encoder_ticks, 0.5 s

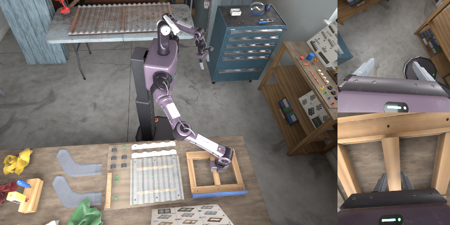R joints 66 55 -79 47 -76 -2 -23, 510 -508 55, -2 4 -100, 97 24 -1, 39. L joints 89 110 -96 132 -63 -4 90, 357 384 198, 35 -13 -93, -34 -94 0, 110. Torso joints 789. Base. Camera 256 -1034 1404, -9 57 -82, 98 17 2
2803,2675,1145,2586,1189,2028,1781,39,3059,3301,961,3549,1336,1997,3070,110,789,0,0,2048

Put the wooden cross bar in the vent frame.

2791,2682,1143,2614,1211,2005,1798,0,3059,3300,961,3548,1335,1997,3070,110,789,0,0,2048
